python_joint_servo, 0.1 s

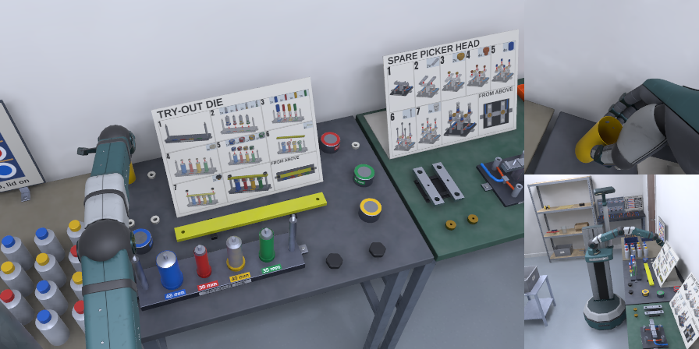R joints -84 63 47 32 16, 118 784 80, -16 5 -99, 32 95 0, 35, tips 15 21 124, 21 71 125, 4 71 125. Torso joints 625. Base. Camera 226 -234 1166, 17 61 -77, 96 -29 -1
arm.servo_j([-1.466, 1.095, 0.827, 0.558, 0.285])
arm.gripper.move(0.035)
arm.move_thumb(0.015, 0.021, 0.124)
arm.move_index(0.021, 0.071, 0.125)
arm.move_middle(0.004, 0.071, 0.125)
torso.move(0.625)
base.move(0.000, 0.000, 0.000)

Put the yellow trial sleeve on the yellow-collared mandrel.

arm.servo_j([-1.456, 1.005, 0.945, 0.530, 0.287])
arm.gripper.move(0.020)
arm.move_thumb(0.016, 0.032, 0.122)
arm.move_index(0.021, 0.063, 0.124)
arm.move_middle(0.004, 0.069, 0.125)
base.move(0.000, 0.000, 0.001)
